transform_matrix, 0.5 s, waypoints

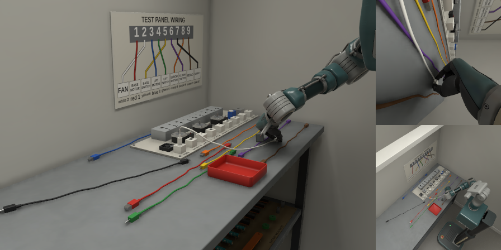R 380 -308 13, -26 -66 -70, 93 -36 0, 2, tips 15 34 124, 16 59 126, 6 43 74, -10 40 66, -21 39 60. Base. Camera 13 854 399, 51 -81 -28, -85 -53 1
matrix: 0.255 0.931 -0.261 0.380 0.653 -0.365 -0.663 -0.308 -0.713 -0.002 -0.701 0.013; gripper: 0.002; thumb: 0.015 0.034 0.124; index: 0.016 0.059 0.126; middle: 0.006 0.043 0.074; ring: -0.010 0.040 0.066; little: -0.021 0.039 0.060
base: 0.000 0.000 0.000

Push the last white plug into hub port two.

matrix: 0.254 0.931 -0.262 0.381 0.653 -0.365 -0.663 -0.308 -0.713 -0.002 -0.701 0.022; gripper: 0.000; thumb: 0.016 0.045 0.120; index: 0.017 0.048 0.121; middle: 0.006 0.043 0.071; ring: -0.010 0.040 0.063; little: -0.020 0.039 0.056
